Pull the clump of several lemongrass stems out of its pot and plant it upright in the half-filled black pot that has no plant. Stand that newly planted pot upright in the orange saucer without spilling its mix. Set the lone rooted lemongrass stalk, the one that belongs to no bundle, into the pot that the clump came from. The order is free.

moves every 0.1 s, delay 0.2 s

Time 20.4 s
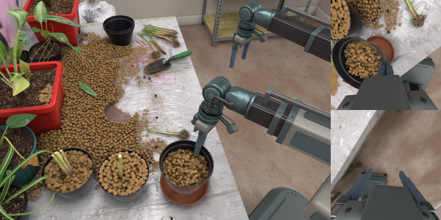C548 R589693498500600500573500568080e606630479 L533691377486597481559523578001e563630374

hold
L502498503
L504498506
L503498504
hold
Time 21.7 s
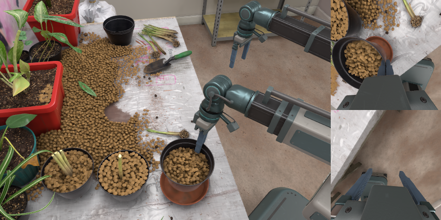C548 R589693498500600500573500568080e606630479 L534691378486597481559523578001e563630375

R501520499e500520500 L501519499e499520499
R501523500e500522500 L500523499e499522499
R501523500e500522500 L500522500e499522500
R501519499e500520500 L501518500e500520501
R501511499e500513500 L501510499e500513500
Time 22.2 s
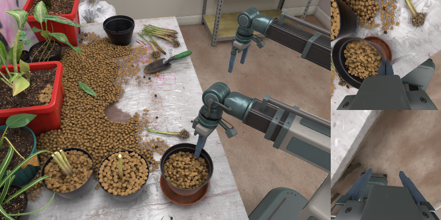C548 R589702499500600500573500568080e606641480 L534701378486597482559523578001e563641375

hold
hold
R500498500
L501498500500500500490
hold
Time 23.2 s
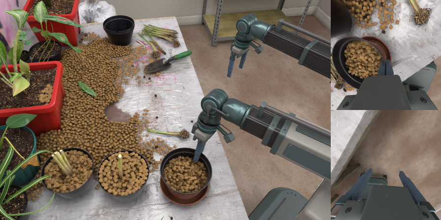C548 R589707498500600500573500568080e606644480 L534705379487597481559523578001e563644375

hold
hold
hold
L501499499501500500529
hold
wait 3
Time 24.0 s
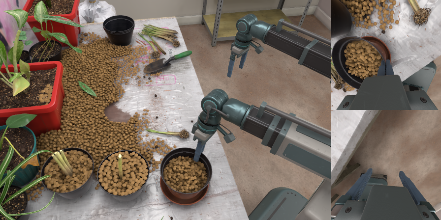C548 R589707499500600500573500568080e606644480 L534705379487597482559523578008e563644375

hold
hold
hold
hold
hold
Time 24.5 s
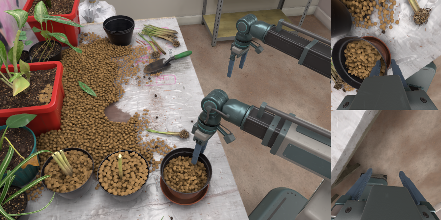C548 R589707499500600500573500568080e606644480 L534705378487597482559522578030e563644375

hold
R501497499 L500497500
R501492499e500494500 L500492500e500494501
R501486499e500488500 L501486499e500488501
R500480499e500482500 L501480499e501482500
R500475500e500479500 L501475499e501479501
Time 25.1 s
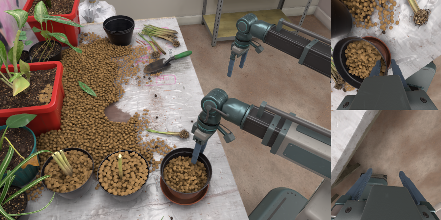C548 R589705498500600500573500568080e606643480 L534704379487597482559523578030e563643375

R501471500e500478500 L501471500e501478503
R501471500e500479500 L501471500e501479503
R501471499e500479500 L500471499e500479502
R501470499e500479500 L500471499e500479501
R501470499e500479500 L501471499e500479501
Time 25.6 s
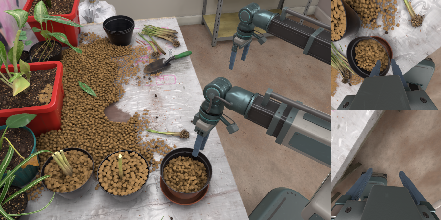C548 R589694499500600500573500568080e606631480 L534692379486597481558524578030e564631376

R500470500e500479500 L501471500e501479501
R500471500e500479500 L501472500e500479501
R501471499e500479500 L501472499e500479501
R501471499e501479499 L501472499e500479500
R501471499e500479500 L501472499e500479501
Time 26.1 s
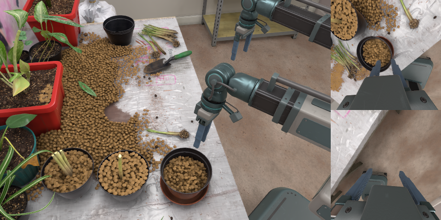C548 R588680499500600500573500568080e606616480 L534678379486597481559524578030e564616376

R501470499e500479500 L501471499e500479501
R501472499e500479500 L500473499e500479501
R501476500e500479500 L500477500e498479499
R501483500e500484500 L501484500e499484499
R501492499 L501492499e500494500
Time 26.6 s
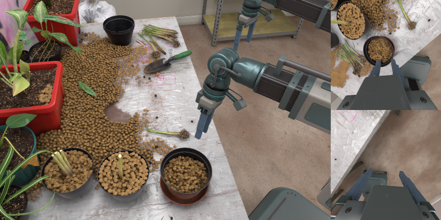C548 R589669498500600500573500568080e606606480 L534667378486597481559524578030e564606375

hold
hold
hold
L501499499
hold
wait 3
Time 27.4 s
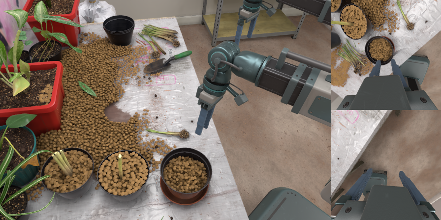C548 R589665498500600500573500568080e606602480 L534663379487597482559522578030e563602375

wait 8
L490499498500494501540
L477499496501488501540
R500499500 L464500494503482501540
L456500493503477502540
L451500493503475502540
L451500493503475502529
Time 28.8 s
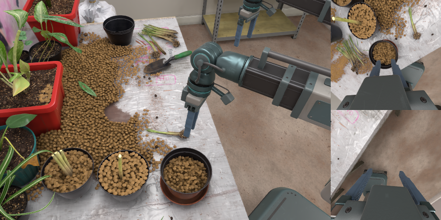C548 R588665499500600500573500568080e605602480 L519663376490598482536521591043e548602375

L451499492503475502500
L451499492503475502500
L451499493502475502500
L451499493502475502500
L452499493502475502500
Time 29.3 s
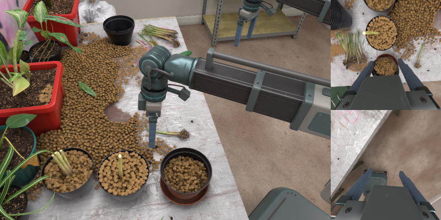C548 R589665499500600500573500568080e606602480 L491664373495598483488516598072e517602373

L452499492502475502500
L451499493502475502500
L451499494502475501500
L451498493501475501500
L451498493501475502500
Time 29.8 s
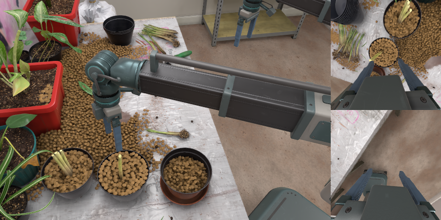C548 R588665498500600500573500568080e606602480 L466664370500599485446512584072e493602371

L452498493501475502500
L453498493501476501500
L459498494501479501500
L466498495501483501500
L476498497500487501500
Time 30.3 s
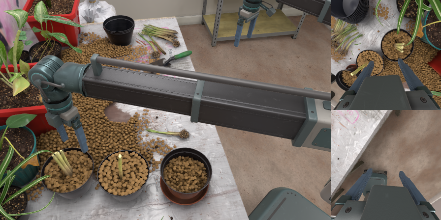C548 R588665498500600500573500568080e606602480 L439665366505599488414510550072e463602367

L485498498500491501500
L493498499
hold
L502497500500500500500
hold
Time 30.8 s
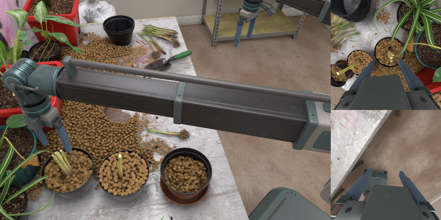C548 R588665498500600500573500568080e606602480 L428665365506599489406509534072e449602365

L501498500
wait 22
R501502499e500504500 L501501500e500504500
R501509499e500510500 L501508500e500510500
R501516500e500517500 L501516500e500517500
R501522500e500521501 L501521500e501521499
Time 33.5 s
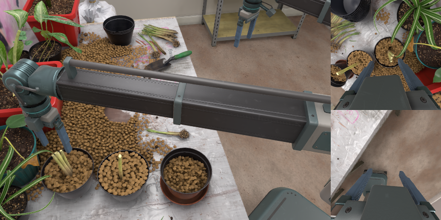C548 R588667498500600500573500568080e606604479 L429667365506599489406510534072e449604365

R501527500e500522500 L501526500e501522499
R501526500e500521500 L501525499e501521499
R501526500e500521500 L501525499e501521499
R501526500e500521500 L501526499e500521500
R501526500e500521500 L501525499e500521500
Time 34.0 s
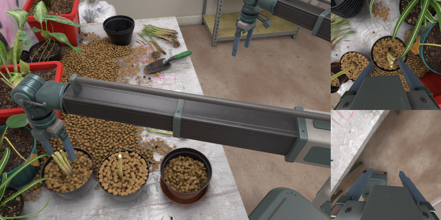C548 R588678498500600500573500568080e606614479 L429678365506599490406509534071e450614365

R501527499e500521500 L500526497e499521499
R501526499e500521500 L499526496e499521499
R501525499e500521500 L500525498e499521500
R501522500e500521501 L500521500e499521502
R501515500e500517501 L500515500e499517502
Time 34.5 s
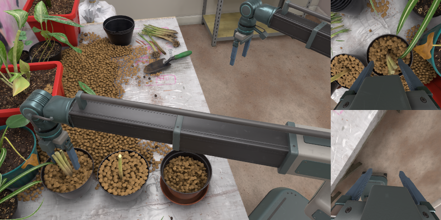C548 R588691498500600500573500568080e606626479 L429690365506599490406509534071e450626365

R501506500
hold
hold
hold
hold
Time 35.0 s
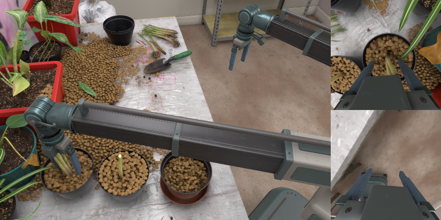C548 R589696498500600500573500568080e606633479 L429696365506599489406510534072e449633365

hold
hold
hold
hold
hold
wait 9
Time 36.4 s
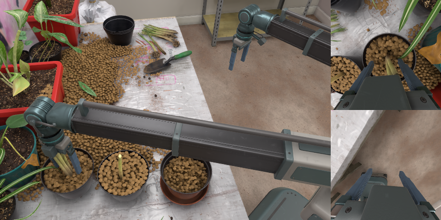C548 R589696498500600500573500568080e606633479 L429696365506599489406510534072e449633365

hold
hold
hold
hold
hold
hold
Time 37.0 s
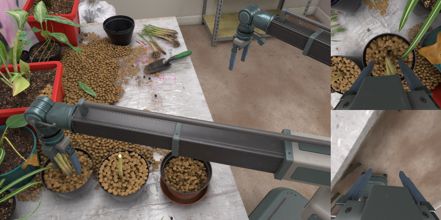C548 R589696498500600500573500568080e606633479 L429696365506599489406510534072e449633365

hold
hold
hold
hold
hold
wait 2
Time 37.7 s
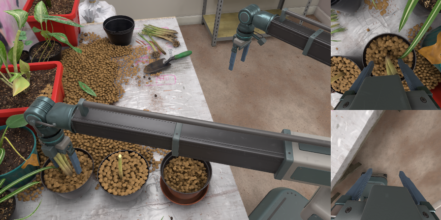C548 R589696498500600500573500568080e606633479 L429696365506599489406510534072e449633365

hold
hold
hold
hold
hold
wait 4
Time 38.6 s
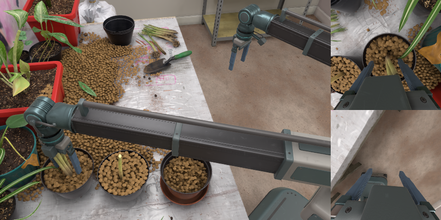C548 R589696498500600500573500568080e606633479 L429696365506599489406510534072e449633365

hold
hold
hold
hold
hold
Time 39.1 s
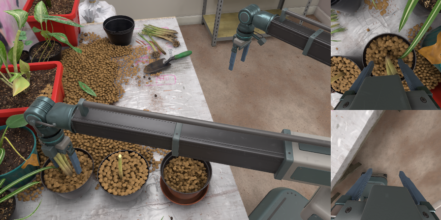C548 R589696498500600500573500568080e606633479 L429696365506599489406510534072e449633365

hold
hold
hold
hold
hold
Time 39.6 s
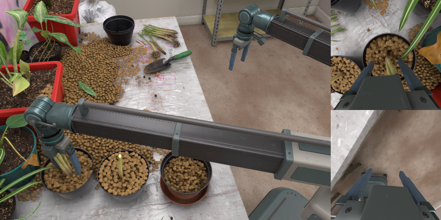C548 R589696498500600500573500568080e606633479 L429696365506599489406510534072e449633365

hold
hold
hold
hold
hold
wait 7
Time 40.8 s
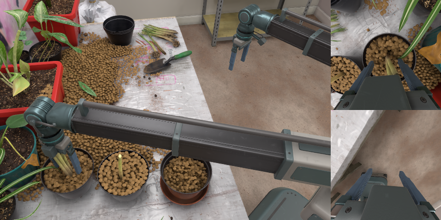C548 R589696498500600500573500568080e606633479 L429696365506599489406510534072e449633365

hold
hold
hold
hold
hold
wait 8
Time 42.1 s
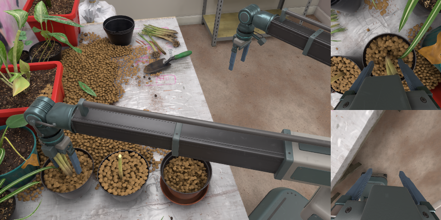C548 R589696498500600500573500568080e606633479 L429696365506599489406510534072e449633365

hold
hold
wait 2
L501498499500500500495
hold
hold
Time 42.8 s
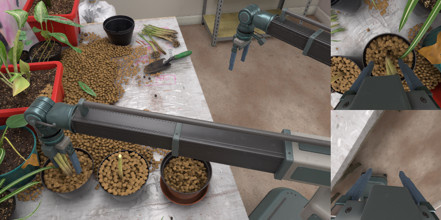C548 R589696498500600500573500568080e606633479 L429696365506599489406510534072e449633365

L501498500
hold
L501498500500500501495
hold
L501497500500500500495
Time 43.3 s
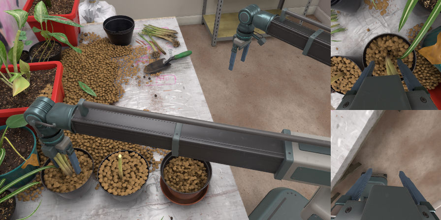C548 R588696498500600500573500568080e606633479 L429696365506599489406509534061e450633365

hold
L501498500500500500495
hold
L501498500500500500495
hold
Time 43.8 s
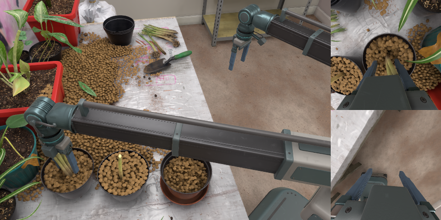C548 R589696498500600500573500568080e606633479 L429696365506599489406509534051e449633365

L501498500500500500495
hold
L501498500500500500495
hold
L501498500500500500495
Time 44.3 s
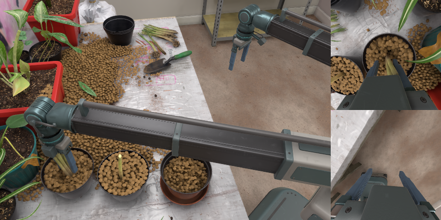C548 R589696498500600500573500568080e606633479 L429696365506599489406509534036e449633365

hold
L501498500500500500495
hold
L501498499500500500495
hold
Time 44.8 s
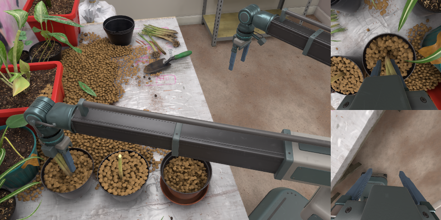C548 R589696498500600500573500568080e606633479 L429696365506599489406510534026e449633365

L502498500500500500495
hold
L501498500500500500495
hold
L501497499500500501495
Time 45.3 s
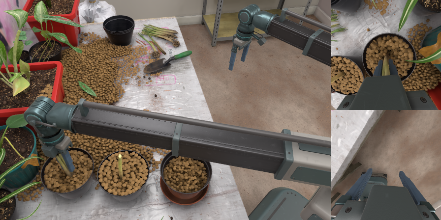C548 R589696498500600500573500568080e606633479 L429696365506599489406510534015e449633365

hold
L501497500500500500495
hold
hold
hold
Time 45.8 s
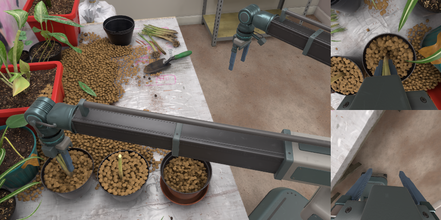C548 R589696498500600500573500568080e606633479 L429696365506599490406509534014e450633365

hold
hold
hold
hold
hold
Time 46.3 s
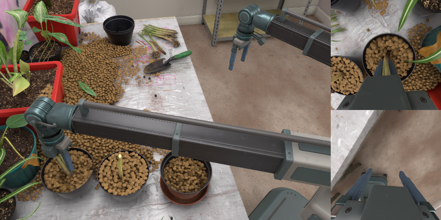C548 R589696498500600500573500568080e606633479 L429696365506599490406509534014e450633365

hold
hold
hold
hold
hold
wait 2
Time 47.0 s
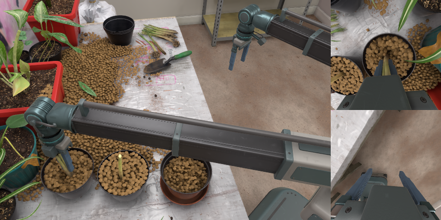C548 R589696498500600500573500568080e606633479 L429696365506599490406509534014e450633365

hold
hold
hold
hold
hold
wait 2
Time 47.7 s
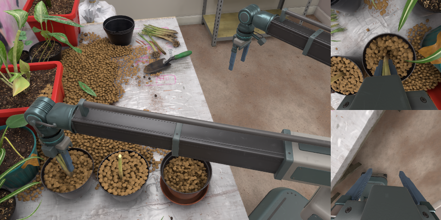C548 R589696498500600500573500568080e606633479 L429696365506599490406509534014e450633365

R501497500 L501496499
R501491500e500493500 L501491499e499493501
R501484500e500486500 L502483500e499486501
R501477500e500481500 L502476500e499481502
R501472500e500478500 L501471500e498478502
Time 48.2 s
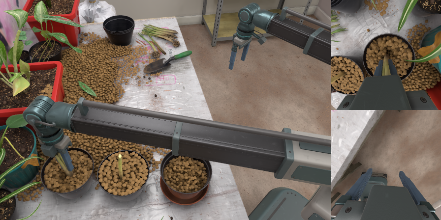C548 R588694498500600500573500568080e606632479 L428694365506599490406509534014e450632365

R501469500e500478500 L501468500e497478503
R501470500e500479500 L501469500e498479503
R501470500e500479500 L501469500e499479502
R501470499e500479500 L501469500e499479501
R501471499e500479500 L501470500e499479501
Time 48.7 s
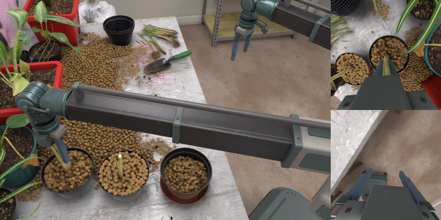C548 R588681498500600500573500568080e606618480 L429680365506599489406510534014e449618366

R502470500e500479500 L501469500e499479501
R502470500e500479501 L501469499e499479501
R501474500e500479501 L502473499e500479500
R501480500e499481501 L502479500e501481499
R501489500 L501488500
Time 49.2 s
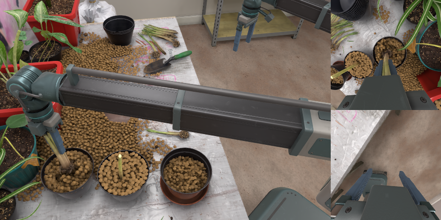C548 R588668498500600500573500568080e606605479 L429668365506599489406510534014e449605365

hold
hold
hold
hold
hold
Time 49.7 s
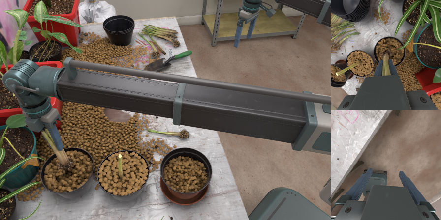C548 R588666498500600500573500568080e606603480 L429665365506599490406509534014e450603365

hold
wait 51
L509498502
L518498504500501500500
L527497505500503500500
L535497507500504500500
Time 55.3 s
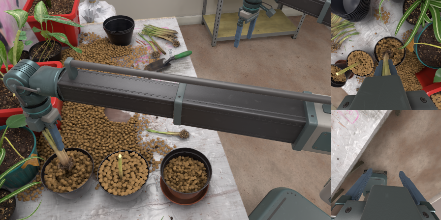C548 R588666498500600500573500568080e606603479 L430665365506599490406509534014e451603365

L544498509500504500500
L550498510500505500500
L552498510500505499500
L552498509500505499500
L552498507500505499500
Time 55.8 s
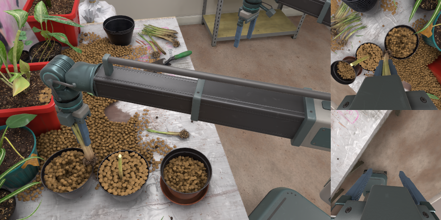C548 R588666498500600500573500568080e606603479 L453665370505599489410509542014e477603370

L553498504500505500500
L553498501501505500500
L553498498501505499500
L552498494500505499500
L552498491500506500500
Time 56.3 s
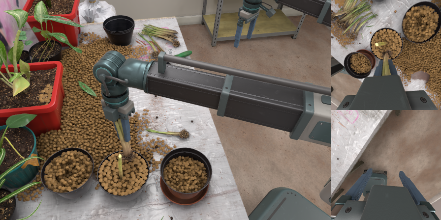C548 R589666498500600500573500568080e606603480 L482665372505599489414509550014e506603370

L552498489500505500500
L550498488500505499500
L544498489500505499500
L538498491500504499500
L531498492500503500500
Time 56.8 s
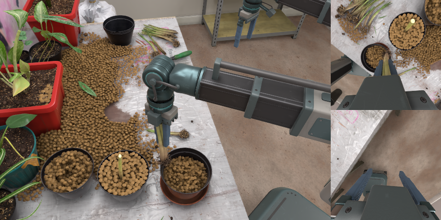C548 R589666498500600500573500568080e606603480 L510665367504599489420510559014e533603364

L524498493500502500500
L517498495
L512498497500501500500
L507498498
hold
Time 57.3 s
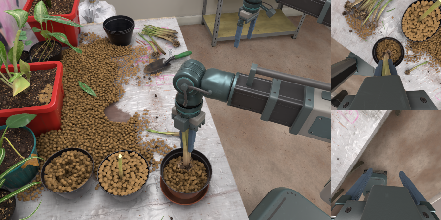C548 R589666499500600500573500568080e606603480 L524665363504599488423510562014e545603361

hold
hold
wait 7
R501501499 L501502500
R501508499e500509500 L501508500e500509499
R501516499e500517500 L501516499e500517499
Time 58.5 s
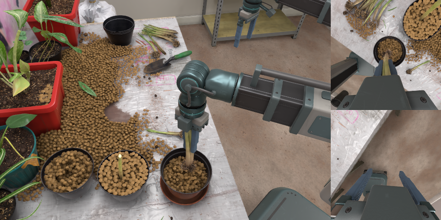C548 R589666499500600500573500568080e606603480 L525665363504599488423510563014e546603361

R501522500e500521500 L501522499e500521499
R501526500e500522500 L501526500e500522498
R501527500e500522500 L501527500e500522498
R501526499e500521500 L501526499500500500500e500521499
R501526499e500521500 L501526499e500521499
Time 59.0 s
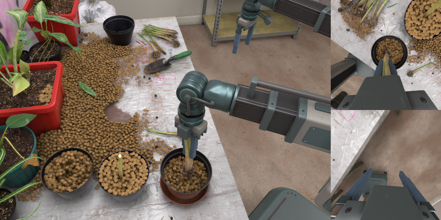C548 R589675499500600500573500568080e606612480 L525674363504599489423510563014e546612360

R501527499e500521500 L501527500e500521500
R501526500e500521500 L501526500e500521500
R500524500e500521500 L500524499e499521500
R500518499e500520500 L500518499e499520501
R501509499e500511499 L500509500e500511501
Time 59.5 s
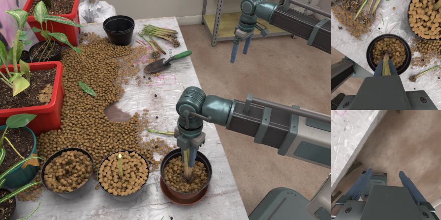C548 R589689499500600500573500568080e605627480 L525688363504599489423510563014e546627360

L501501500
hold
hold
hold
hold
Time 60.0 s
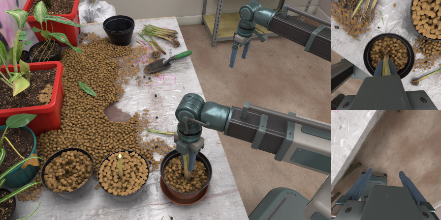C548 R589692498500600500573500568080e606630480 L525692363504599489423510563014e546630361

hold
hold
L500499500500507500500
L500499500500516500500
L500499500500524500500
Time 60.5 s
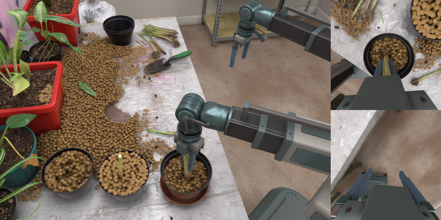C548 R589692498500600500573500568080e606630480 L525692363504599489423511563014e546630361

L500499500500531501500
L500499500500534501500
L500499500500535500500
L500499500500535500500
L500499500500535500500
